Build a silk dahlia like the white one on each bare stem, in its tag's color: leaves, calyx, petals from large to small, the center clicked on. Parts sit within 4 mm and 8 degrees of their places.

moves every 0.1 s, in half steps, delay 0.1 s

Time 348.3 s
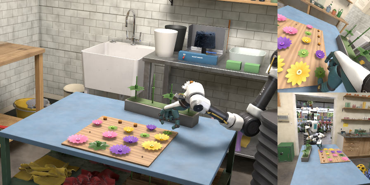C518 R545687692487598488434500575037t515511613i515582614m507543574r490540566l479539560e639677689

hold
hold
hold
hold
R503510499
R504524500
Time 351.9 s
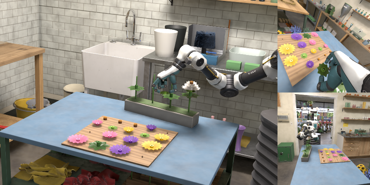C518 R540652715503599484401500486028t517517607i516576608m507544564r490542558l479541552e626650751

R508456554498438499500
R516466565497438501500
R527480574497438501500
R535494578498440499500
R540506576498442499500
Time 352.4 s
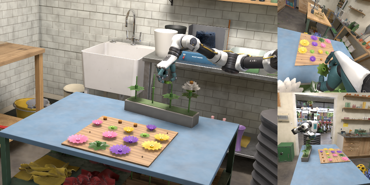C518 R544645729510599487419501441028t517517607i516576608m507544564r490542558l479541552e630624770

R538510561498450499500
R529508542500462500500
R520504524500476500500
hold
hold
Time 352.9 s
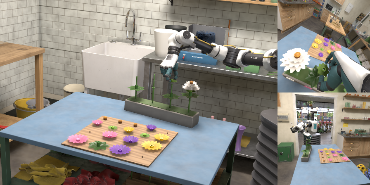C518 R551647744515598491448500415028t517517607i516576608m507544564r490542558l479541552e632617773

R503498497500500500500
hold
hold
R500502500497500497500
R498506499494500493500
R499510497
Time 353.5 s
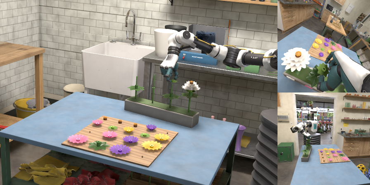C518 R552647744516598490448500415028t517517607i516576608m507544564r490542558l479541552e632618773

R502510496
R503510497
R503506497
R503502499
hold
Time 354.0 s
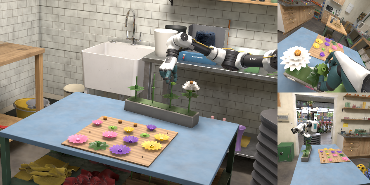C518 R551650744518598488448499415028t517517607i516576608m507544564r490542558l479541552e631621771

hold
hold
R503510497
R503526497
R503538497
R501542498
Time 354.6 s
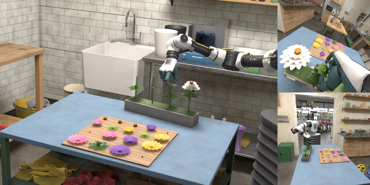C518 R551653744518598488448499415028t517517607i516576608m507544564r490542558l479541552e631621771

R503538499
R503530499t499503499i500496498
R503516497t500501500i500499500
R502504496500498500500t500499500i500501500
Rt500496502i500503501
